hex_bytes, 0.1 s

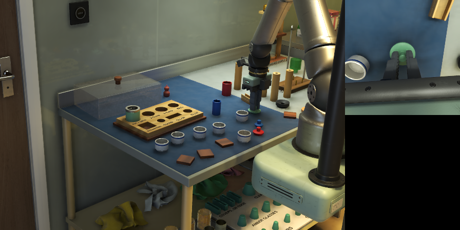R 318 713 1792, 0 100 0, 73 0 68, 13. Camera 738, 1 39 92, 100 -3 0

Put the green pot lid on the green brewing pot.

8027F47F3800800800EB8
